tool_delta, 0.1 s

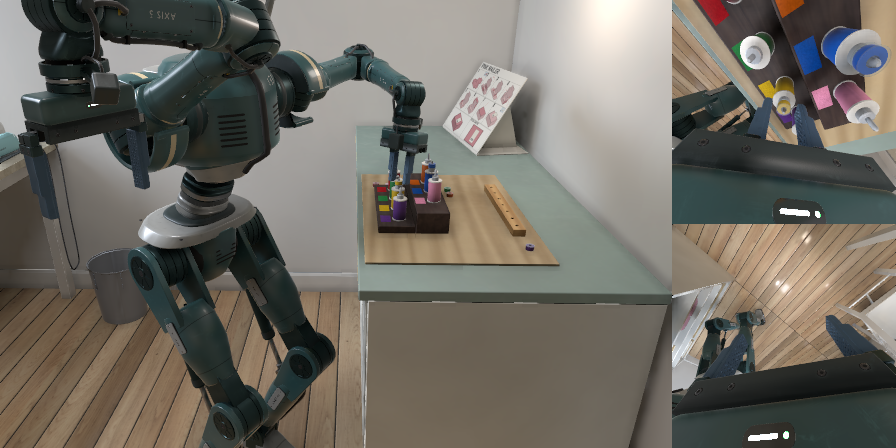R -284 229 621, 0 100 0, -59 0 -81, 110. L 159 459 1336, -9 99 -11, 75 0 -66, 32. Base. Camera 568, 0 40 92, 100 0 0

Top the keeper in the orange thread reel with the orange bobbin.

R500500500 L506501470 B500500500
